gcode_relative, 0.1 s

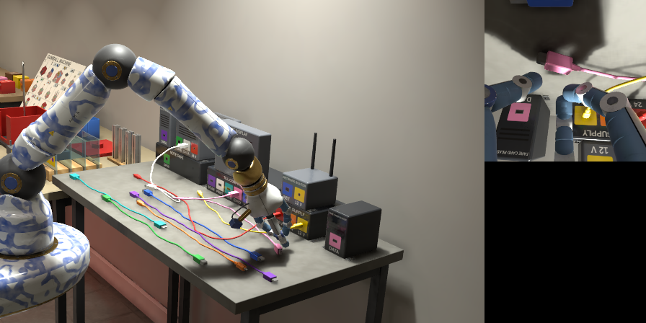R 581 -314 44, 54 -7 -84, 45 87 22, 17, tips 0 -35 146, 6 3 145, -7 3 146. Base. Camera -424 -1419 653, 59 75 -28, 80 -60 6

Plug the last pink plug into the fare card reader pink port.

G91 G1 X-0.3 Y-0.1 Z-0.7 A-0.6 B0.7 C-4.1 S13.4
